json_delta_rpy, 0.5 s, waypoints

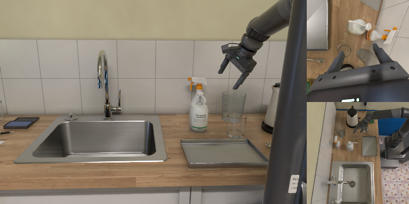R 549 31 260, 46 25 -85, 75 41 52, 88. Camera -421 383 434, 96 -5 -27, -5 -100 1

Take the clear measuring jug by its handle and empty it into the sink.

{"arm": {"position": {"x": 36.0, "y": 4.4, "z": -8.9}, "rotation": {"roll": -27.6, "pitch": 3.6, "yaw": 31.4}, "grip": 0.72}}
